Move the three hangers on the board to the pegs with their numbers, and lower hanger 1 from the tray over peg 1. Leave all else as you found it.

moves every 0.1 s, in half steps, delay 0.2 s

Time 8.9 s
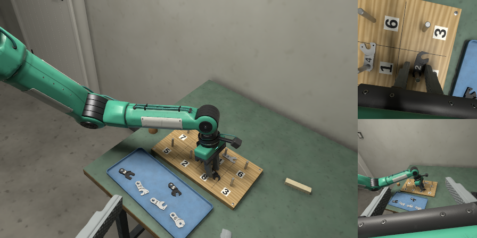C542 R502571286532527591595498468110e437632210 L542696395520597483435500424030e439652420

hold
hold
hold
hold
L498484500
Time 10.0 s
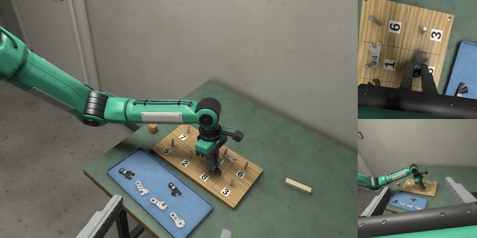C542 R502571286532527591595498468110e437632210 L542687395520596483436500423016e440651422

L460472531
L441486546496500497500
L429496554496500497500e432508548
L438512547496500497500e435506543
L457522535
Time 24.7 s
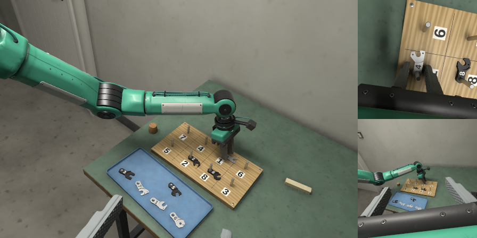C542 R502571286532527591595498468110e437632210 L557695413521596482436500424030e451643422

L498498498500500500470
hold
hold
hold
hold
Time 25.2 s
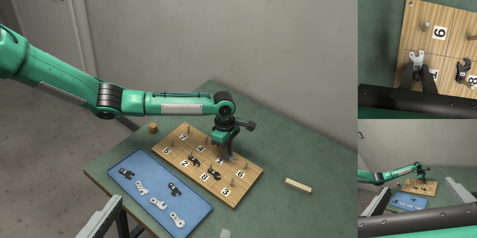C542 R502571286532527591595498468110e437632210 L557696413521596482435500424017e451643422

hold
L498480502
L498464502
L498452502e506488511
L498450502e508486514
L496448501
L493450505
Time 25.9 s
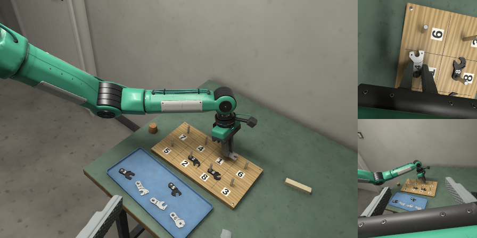C542 R502571286532527591595498468110e437632210 L557690413521596482436500424017e451642424

L479460516498500498500
L460474529
L439488546496500497500
L429496554496500497500
L438510549496500497500
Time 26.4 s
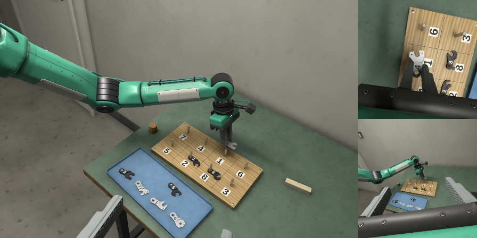C542 R502571286532527591595498468110e438632210 L553679417522596482436500423017e448642429

L457522533
L479522514
L493516503
L498506500
hold
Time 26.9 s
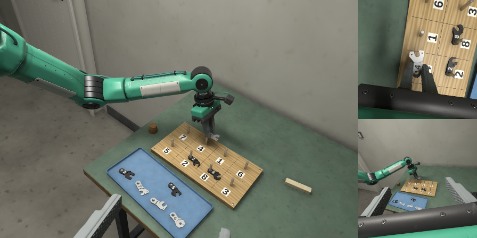C542 R502571286532527591595498468110e437632210 L540683427524595479436500423017e435646437

L496498499500500498500
hold
hold
hold
hold
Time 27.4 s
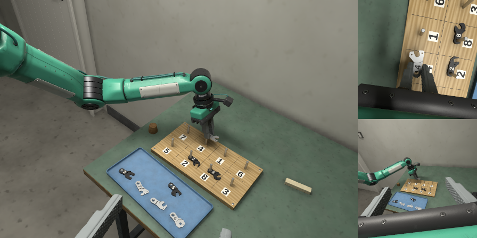C542 R502571286532527591595498468110e438632210 L540684427524595480436500423017e434647437

hold
L500496498
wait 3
L496502499
L496508499
L496512499
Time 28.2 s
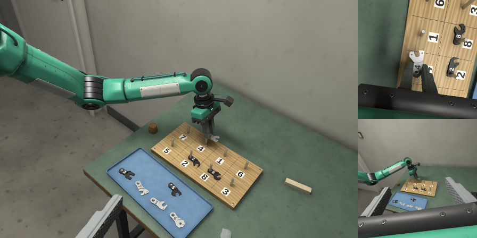C542 R502571286532527591595498468110e438632210 L540684427524595480436500423017e435647437

L498512500
L498514498
L498514498
L498508500
L498502500
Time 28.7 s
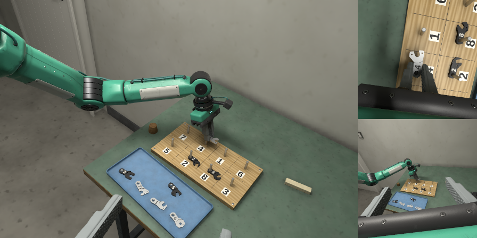C542 R502571286532527591595498468110e438632210 L540687427524595480436500423017e434647436

hold
hold
L498508498
L498520498e502498498
L498528498
L498528500
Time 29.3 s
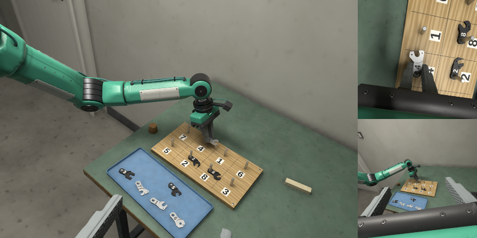C542 R502571286532527591595498468110e438632210 L540689427524595480436500423017e434648435

L498520500504500503500
L498510498505500505500
L498502498503500505500
hold
hold
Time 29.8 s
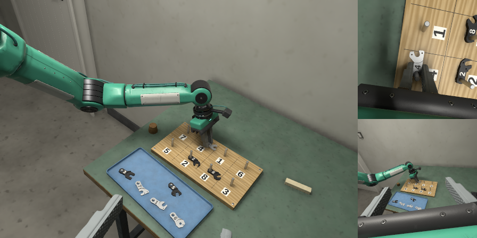C542 R502571286532527591595498468110e437632210 L540696427522596482436500424017e434648435

L498498500500500500522
hold
hold
hold
hold
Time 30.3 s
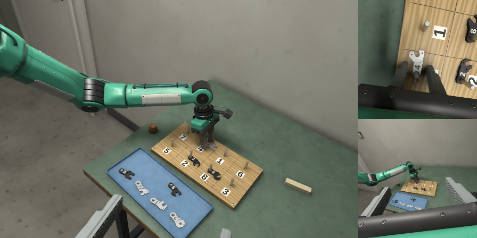C542 R502571286532527591595498468110e437632210 L540696427521596482435500424039e435648434

L498498500
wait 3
L498478498
L496456497
L494436497
L490430490
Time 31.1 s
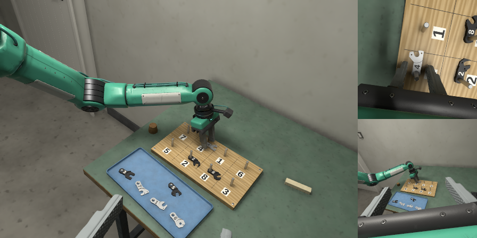C542 R502571286532527591595498468110e437632210 L540693426521596482436500424039e435647435

L475442469500498500500
L456464443502496502500
L441486424502496502500e465526489
L437496415502496502500
L435500415502496502500
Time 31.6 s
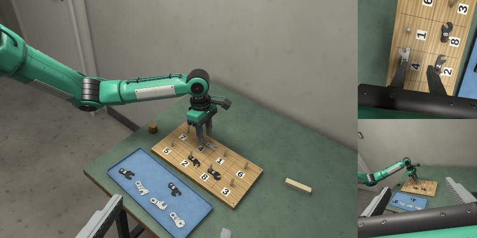C542 R502571286532527591595498468110e437632210 L534680418521596483437500422039e432648436

L433500412500494502500
L435500413500494502500
L435498413502496502500e471526470
L437498415502496502500e473522471
L435500413500496502500e471526460
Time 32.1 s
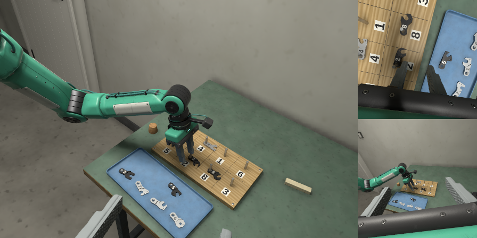C542 R502571286532527591595498468110e438632210 L517680396521597485441500419039e421656430

L435500413500494502500e465540424
L435504415502494502500e456550388
L441524424502496502500e445546372
L451548436502496502500e436536374
L469560460e443524394
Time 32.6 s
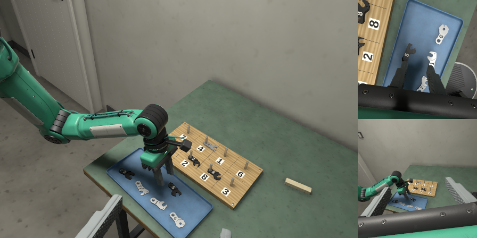C542 R502571286532527591595498468110e437632210 L500681374520597487444500417039e411666414

L486558485e458512419
L496542499e475506447
L500524502e490502468
Le499500486
hold
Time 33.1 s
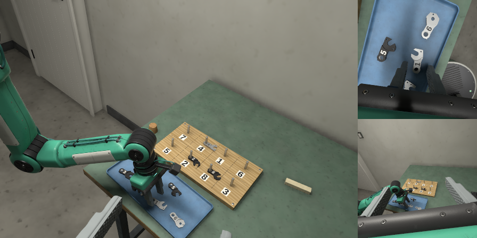C542 R502571286532527591595498468110e437632210 L495694366519597488445500416039e397671390

L498498502
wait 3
L497498504
L497500504
L497500504
hold
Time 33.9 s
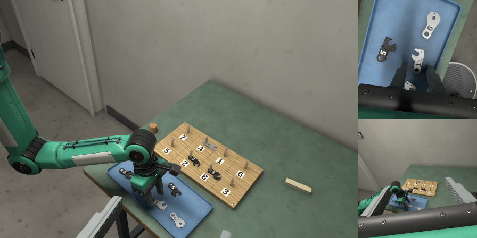C542 R502571286532527591595498468110e437632210 L495695367520597488445500416039e397671388

hold
hold
L500510498498502500491e499500482
L499520496498504500500e494500466
L499522496e495500473
L498514498500502500500e498500489
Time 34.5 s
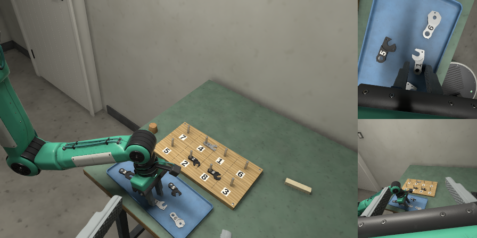C542 R502571286532527591595498468110e437632210 L495697367519597487445500417030e396671387

hold
L498500502
hold
hold
L500498500500500498470
hold
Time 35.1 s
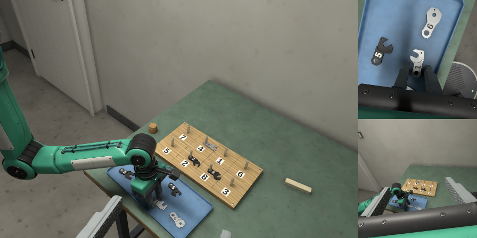C542 R502571286532527591595498468110e437632210 L495699366519597486443500418030e395671384

L498498502500500500500
hold
L498496502
L498480500
L500460502
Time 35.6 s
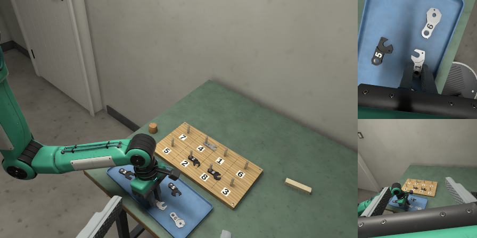C542 R502571286532527591595498468110e437632210 L495699366519597487443500418017e395671384

L500438502
L503426505
L519428518e555496508
L540440534500502500500
L562464550498504500500
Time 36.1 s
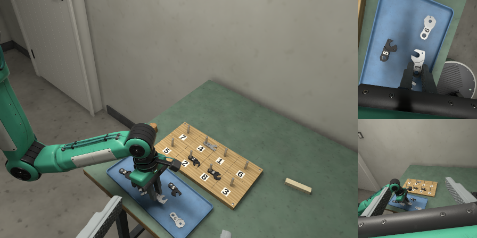C542 R502571286532527591595498468110e437632210 L495687366520597487443500417016e399671382

L574486561498504500500
L579496566498504498500
L581496566e572478542
L582496564501504496500
L581498566501504496500
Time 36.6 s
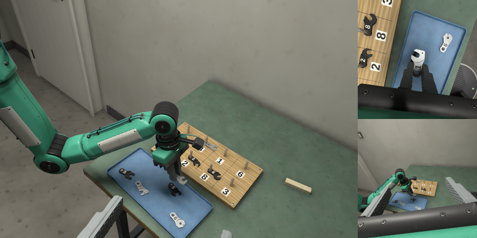C542 R502571286532527591595498468110e438632210 L512679379519597485441499419016e418668388

L582498564498504498500
L582498564498504498500
L580498562
L580498564501502496500
L582496564499504496500e570448540
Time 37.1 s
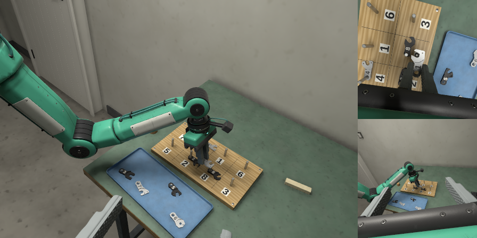C542 R502571286532527591595498468110e437632210 L534679395519597483438499421016e436660398

L576498561
L558510547500502498500
L539520532500502498500
L518522513
L503514505
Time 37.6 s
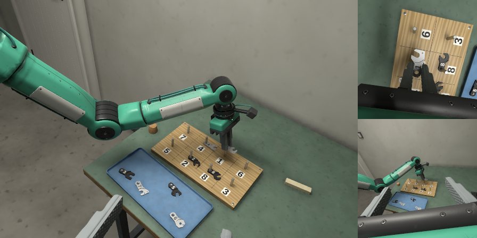C542 R502571286532527591595498468110e437632210 L554680411520596482436499423016e453648406

L496508499
hold
hold
hold
hold
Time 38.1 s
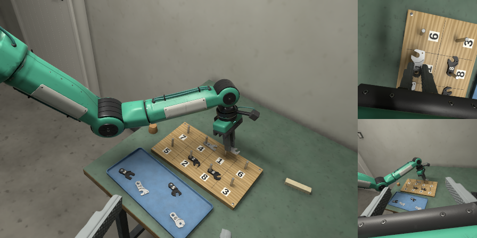C542 R502571286532527591595498468110e437632210 L557684413521596482436500423016e454647407

hold
L498496498
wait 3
L496502501
L495506503
L495510503
L498512502
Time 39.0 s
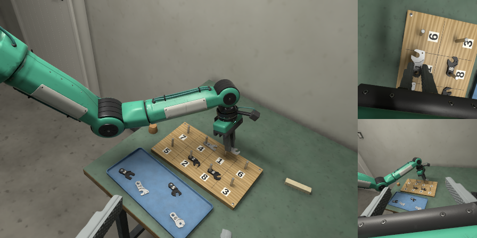C542 R502571286532527591595498468110e437632210 L557684412521596482436500423016e454647407

L498516500
L498516500
L498510500
hold
hold
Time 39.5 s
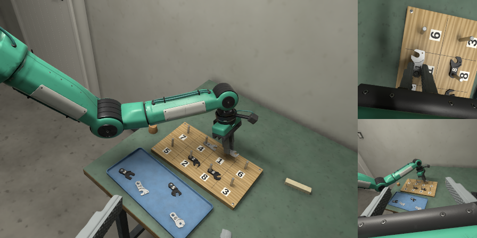C542 R502571286532527591595498468110e437632210 L556688413521596482436500423016e453647406

L496508499
L496520499
L498528500
L498530500500500500500
L498522500504500503500
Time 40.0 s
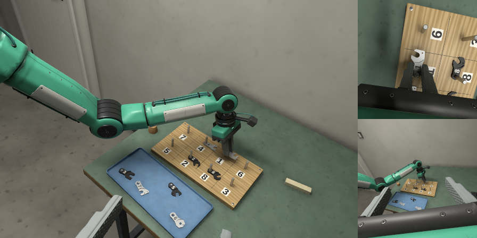C542 R502571286532527591595498468110e437632210 L556691413521596482436500423016e453647406

L498510500505500505500
L498502500
hold
hold
hold
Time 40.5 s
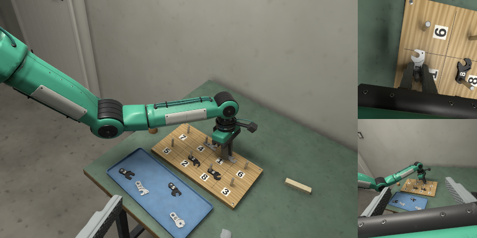C542 R502571286532527591595498468110e437632210 L556696413518597485436500423016e454647406

hold
L498498500500500500523
hold
L498498500
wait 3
L498478500
L498454500
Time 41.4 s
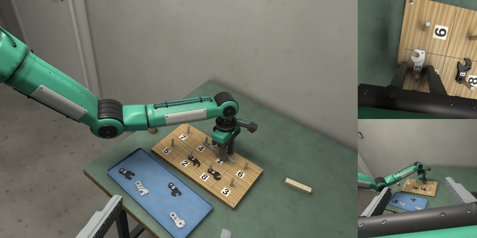C542 R502571286532527591595498468110e437632210 L556696413518597485436500423039e454647406

L496428499
L492414499500500500540
L480408496500500500540e504494509
L464410495500500502540
L445418492500500502539
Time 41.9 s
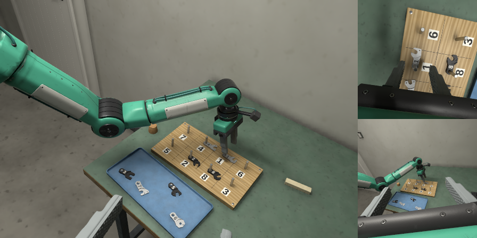C542 R502571286532527591595498468110e437632210 L556680412519597485436500423060e455646406

L437426490
L445444490
L461462493
L478482496
hold
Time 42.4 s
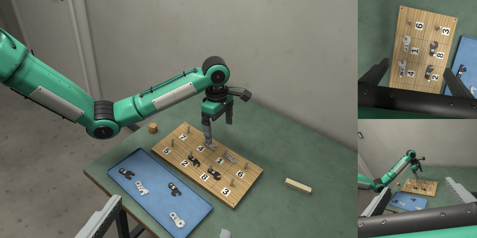C542 R502571286532527591595498468110e437632210 L544663411519597485436500423110e450650407

hold
L498498500
hold
hold
hold
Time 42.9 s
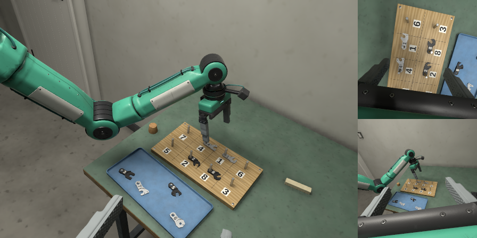C542 R502571286532527591595498468110e437632210 L542661410518597484436499423110e449650407

hold
hold
hold
hold
hold
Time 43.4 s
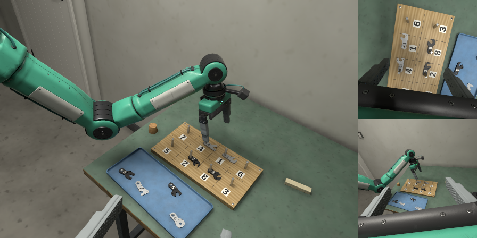C542 R502571286532527591595498468110e437632210 L542661410518597484436499423110e449650407

done
